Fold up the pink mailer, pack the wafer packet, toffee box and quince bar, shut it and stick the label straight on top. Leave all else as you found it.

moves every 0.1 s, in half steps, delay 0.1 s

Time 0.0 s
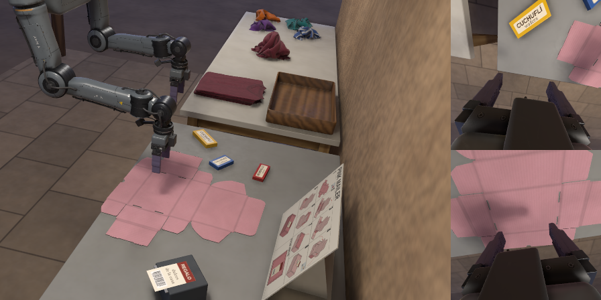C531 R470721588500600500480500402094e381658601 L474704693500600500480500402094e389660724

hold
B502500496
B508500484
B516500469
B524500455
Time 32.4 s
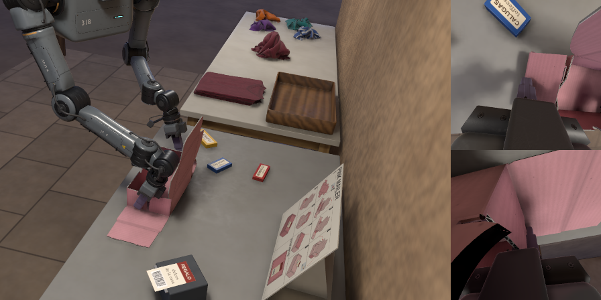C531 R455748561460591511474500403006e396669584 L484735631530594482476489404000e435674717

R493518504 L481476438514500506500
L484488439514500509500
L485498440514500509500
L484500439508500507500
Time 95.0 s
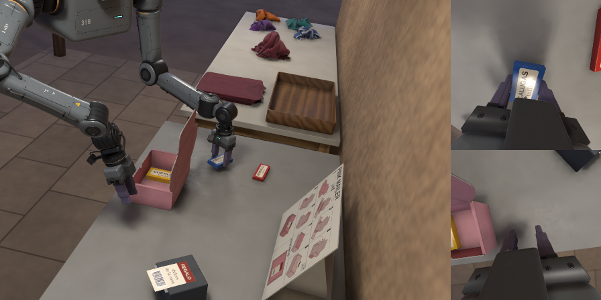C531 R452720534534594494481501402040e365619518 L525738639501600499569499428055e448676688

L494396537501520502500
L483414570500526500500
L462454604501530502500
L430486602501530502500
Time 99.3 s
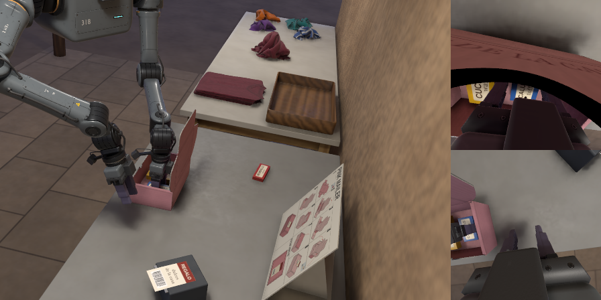C531 R452720534534594494481501402040e365619518 L469745587500600500481500402070e446674674

L499402503
L497412511
L495430530
L502456564
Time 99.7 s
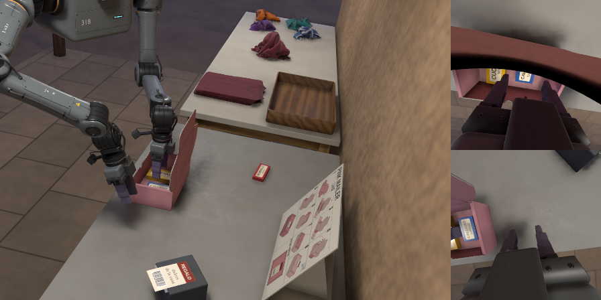C531 R452720534534594494481501402040e365619518 L469725588500600499481499402070e443675677

L514478599503496501500
L523492626503484501500e462510595
L528498639500474500505
L530502643500468500500
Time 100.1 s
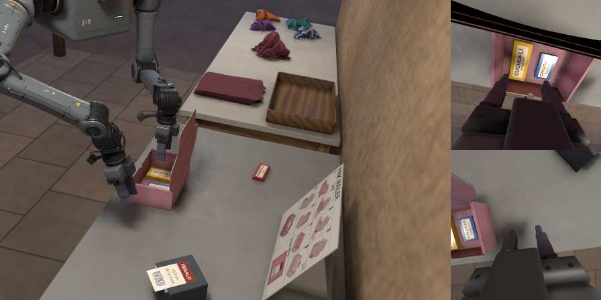C531 R452720534534594494481501402040e365619518 L472720611500600499489499401070e435677697

L530502643502466499500
L529500641503466501500
L531500642503466501500
L541500634502466499500
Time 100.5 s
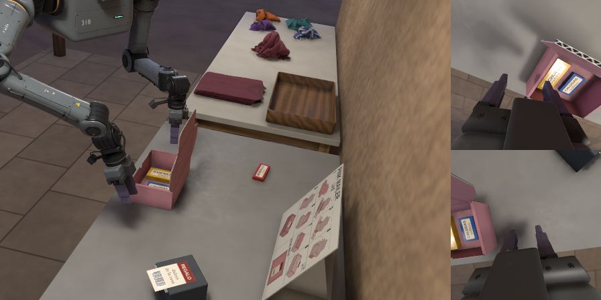C531 R452720534534594494481501402040e365619518 L479720646499600500518500402075e420672715

L559500621502466499500
L594502572502468499500
L627502519502468499500
L647500488502466499500
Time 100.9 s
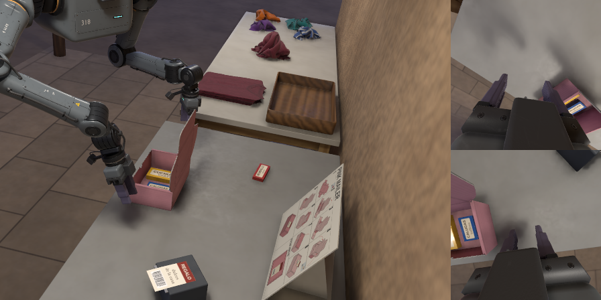C531 R452720534534594494481501402040e365619518 L498720663499600500541500409075e420674706

L649500478502466499500
L640502465500466500500
L633506448499466498500
L629508432501466497500
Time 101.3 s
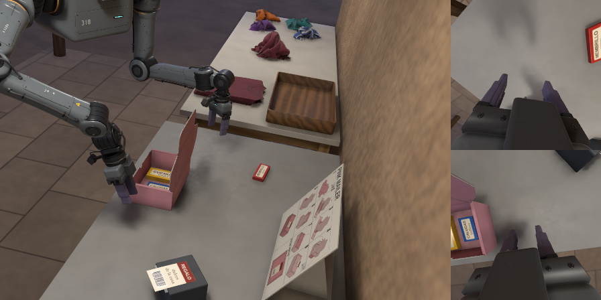C531 R452720534534594494481500402040e365619518 L529721656499600500563500423075e448677693

L626508427501466497500
L619506431499468498500
L608508434499468498500
L592510443500466500500
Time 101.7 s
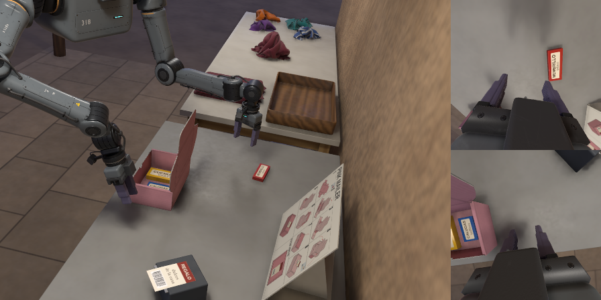C531 R452720534534594494481500402040e365619518 L556723641499600500581501441075e474668678

L575514454500466500500
L549524468499468498500
L526532480501470497500
L509524491501482497500
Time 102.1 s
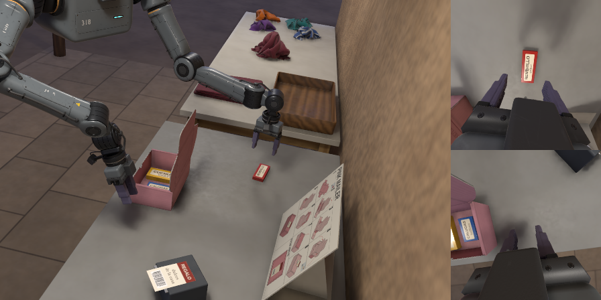C531 R453720534534594494481500402040e365619518 L567727635499600500592501461075e486658669

L503508496499494498500
hold
hold
R500502500
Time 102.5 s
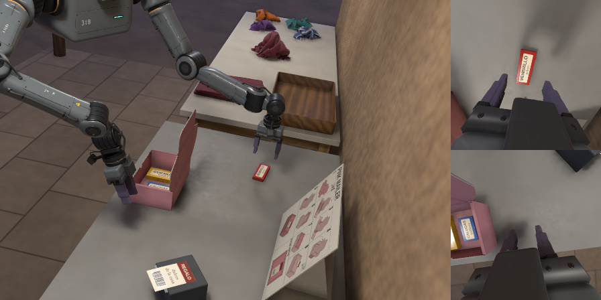C531 R452720534534594494481501402040e365619518 L568729634500600500594500466075e487658668

R500510500e504506498 L499510498e500512504
R500526500e502522499 L500526500e500528504
R500534500e500534500 L499536503e499538503
R498532501e500532500 L500532500e500534500
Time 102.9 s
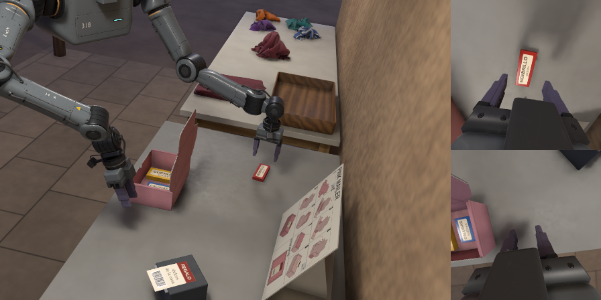C531 R452726534534594494481501402040e366624518 L568735634500600500594500466075e487663669

R500518500e500520500 L501518497e500520500
hold
L500500500
hold
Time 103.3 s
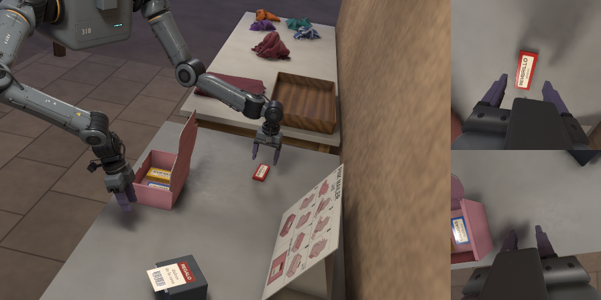C531 R452728534534594494481501402040e366626518 L568736634500600500594500466075e487665669

hold
L500504500
L500526500
L499548498500500500492
L499556498
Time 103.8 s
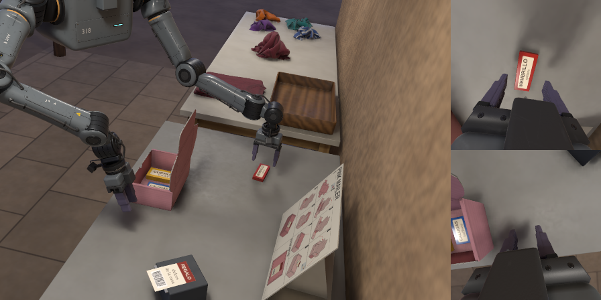C531 R452728534534594494481501402040e366626518 L568742634500600500594500466075e488664668

L500552500500500500478
L500538500
L500524500
hold
